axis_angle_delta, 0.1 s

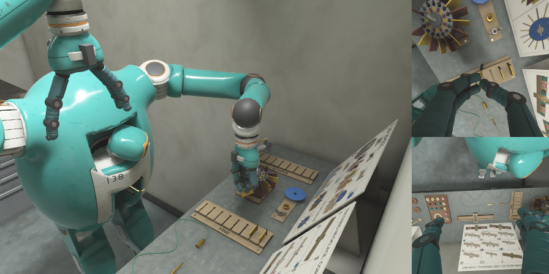R 270 -140 436, 0 1 -100, 0 100 1, 126, tips 0 -75 146, 12 74 147, -12 74 147. L 421 186 129, 1 4 -100, 89 -45 -1, 0, tips 0 7 144, 12 -6 146, -12 -6 146. Base. Camera 742 -399 660, -54 69 -48, 79 61 -2

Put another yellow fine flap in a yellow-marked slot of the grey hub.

right position: 0.0 0.0 0.0; rotation: -0.78 -0.63 -0.01 0.1
left position: -2.3 4.5 0.6; rotation: 0.05 0.04 -1.00 23.7; thumb: 0.0 -2.9 -2.0; index: 0.0 2.4 -1.4; middle: 0.0 2.3 -1.3
base: 0.0 0.0 0.0
